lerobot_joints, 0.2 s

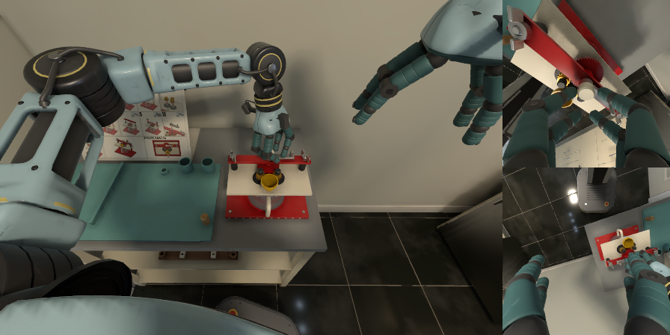R joints 152 29 -120 94 -38 94 142, 403 -119 420, 0 0 -100, 0 100 0, 112, tips 19 -66 131, 19 66 131, -19 66 131, -19 -66 131. L joints 101 32 -99 89 -68 81 27, 483 71 201, -11 -21 -97, 88 -47 0, 27, tips 19 23 131, 19 -20 131, -19 -14 129, -19 12 128. Torso joints 732. Base. Camera 126 23 586, 60 19 -78, 30 -95 0
{"right_j1.pos": 152.0, "right_j2.pos": 28.7, "right_j3.pos": -120.3, "right_j4.pos": 93.8, "right_j5.pos": -38.4, "right_j6.pos": 94.5, "right_j7.pos": 142.2, "right_grip.pos": 100, "right_thumb_x.pos": 18.6, "right_thumb_y.pos": -65.9, "right_thumb_z.pos": 131.1, "right_index_x.pos": 18.6, "right_index_y.pos": 65.7, "right_index_z.pos": 131.2, "right_middle_x.pos": -18.6, "right_middle_y.pos": 65.7, "right_middle_z.pos": 131.2, "right_ring_x.pos": -18.6, "right_ring_y.pos": -65.7, "right_ring_z.pos": 131.2, "left_j1.pos": 101.4, "left_j2.pos": 31.8, "left_j3.pos": -98.7, "left_j4.pos": 89.3, "left_j5.pos": -68.2, "left_j6.pos": 80.7, "left_j7.pos": 27.3, "left_grip.pos": 24, "left_thumb_x.pos": 18.7, "left_thumb_y.pos": 23.1, "left_thumb_z.pos": 130.8, "left_index_x.pos": 18.6, "left_index_y.pos": -20.4, "left_index_z.pos": 130.9, "left_middle_x.pos": -18.6, "left_middle_y.pos": -13.9, "left_middle_z.pos": 128.7, "left_ring_x.pos": -18.6, "left_ring_y.pos": 12.5, "left_ring_z.pos": 128.5, "t1.pos": 731.6, "forward.pos": 0.0, "left.pos": 0.0, "turn_left.pos": 0.0}

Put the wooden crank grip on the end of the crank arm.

{"right_j1.pos": 152.0, "right_j2.pos": 28.7, "right_j3.pos": -120.3, "right_j4.pos": 93.8, "right_j5.pos": -38.4, "right_j6.pos": 94.5, "right_j7.pos": 142.2, "right_grip.pos": 100, "right_thumb_x.pos": 18.6, "right_thumb_y.pos": -65.8, "right_thumb_z.pos": 131.2, "right_index_x.pos": 18.6, "right_index_y.pos": 65.7, "right_index_z.pos": 131.2, "right_middle_x.pos": -18.6, "right_middle_y.pos": 65.7, "right_middle_z.pos": 131.2, "right_ring_x.pos": -18.6, "right_ring_y.pos": -65.7, "right_ring_z.pos": 131.2, "left_j1.pos": 101.4, "left_j2.pos": 31.8, "left_j3.pos": -98.7, "left_j4.pos": 89.3, "left_j5.pos": -68.1, "left_j6.pos": 80.7, "left_j7.pos": 27.3, "left_grip.pos": 33, "left_thumb_x.pos": 18.7, "left_thumb_y.pos": 26.1, "left_thumb_z.pos": 130.8, "left_index_x.pos": 18.6, "left_index_y.pos": -26.4, "left_index_z.pos": 131.0, "left_middle_x.pos": -18.6, "left_middle_y.pos": -24.0, "left_middle_z.pos": 130.5, "left_ring_x.pos": -18.6, "left_ring_y.pos": 24.5, "left_ring_z.pos": 130.5, "t1.pos": 731.6, "forward.pos": 0.1, "left.pos": 0.1, "turn_left.pos": 0.0}
